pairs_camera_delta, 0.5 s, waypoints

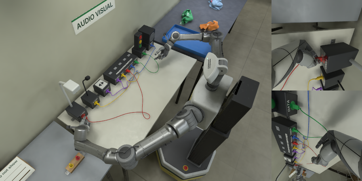R 173 -295 1544, -78 54 -32, 6 57 82, 22, tips 14 24 134, 16 78 135, 7 47 80, -11 44 71. L -368 198 1306, -4 -67 74, 10 -74 -67, 0, tips 19 -50 133, 16 -71 136, 7 -49 68, -11 -47 60. Base. Camera 1206, 0 -61 -79

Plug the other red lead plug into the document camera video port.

R: position x=-1 y=+0 z=+1 rotation rx=-0.1 ry=+0.0 rz=+0.0 grip=-1 thumb thumb_x=+0 thumb_y=-1 thumb_z=+0 index index_x=+0 index_y=+0 index_z=+0 middle middle_x=+0 middle_y=+0 middle_z=+0 ring ring_x=+0 ring_y=+0 ring_z=+0 | L: position x=-8 y=-6 z=+5 rotation rx=+0.2 ry=-0.3 rz=-0.1 thumb thumb_x=+5 thumb_y=-39 thumb_z=-25 index index_x=+9 index_y=+45 index_z=-24 middle middle_x=+0 middle_y=+0 middle_z=+1 ring ring_x=+0 ring_y=+0 ring_z=+0
